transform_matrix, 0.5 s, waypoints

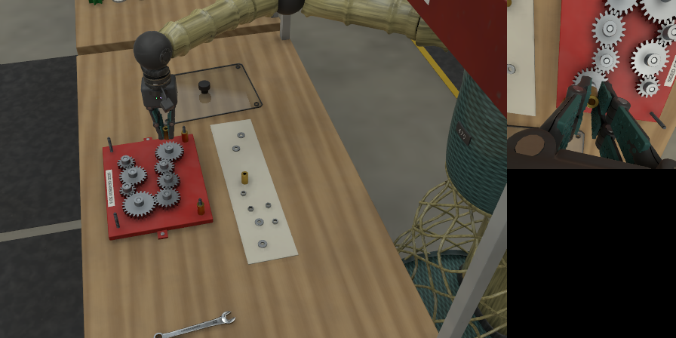R 872 -258 123, -2 1 -100, 99 -14 -2, 12. Base. Camera 904 879 1090, -16 -69 -71, -98 22 0
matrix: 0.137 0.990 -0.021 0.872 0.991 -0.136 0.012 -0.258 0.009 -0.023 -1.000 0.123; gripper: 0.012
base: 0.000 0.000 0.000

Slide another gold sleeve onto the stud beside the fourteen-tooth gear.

matrix: 0.137 0.991 -0.006 1.022 0.991 -0.137 0.008 -0.319 0.007 -0.007 -1.000 0.105; gripper: 0.010
